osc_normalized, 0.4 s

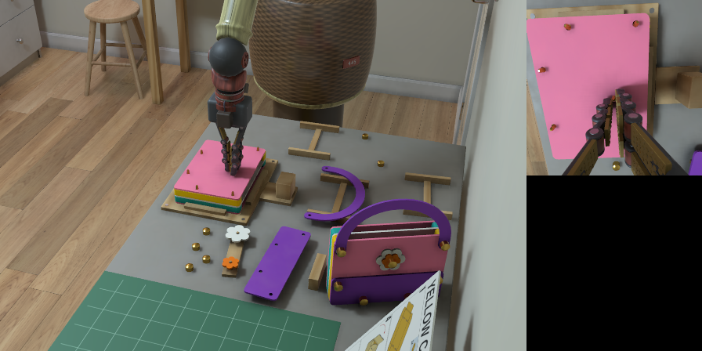R 422 -542 75, -1 1 -100, 76 65 0, 4. Base. Camera 1582 -1210 973, -69 45 -57, 55 84 0

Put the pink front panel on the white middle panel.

[0.000, -0.003, -0.002, 0.000, 0.000, 0.000, 0.73, 0.000, 0.000, 0.000]
